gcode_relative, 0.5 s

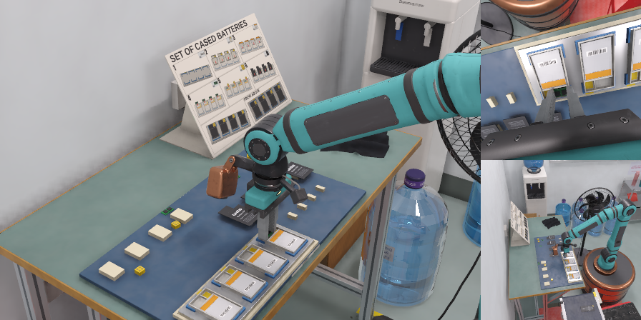R 546 16 48, 0 1 -100, 1 100 1, 22. Camera 34 904 863, 47 -71 -53, -84 -55 0

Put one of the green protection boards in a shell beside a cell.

G91 G1 X-0.2 Y0.6 Z-0.5 A0.0 B0.0 C0.0 S37.3
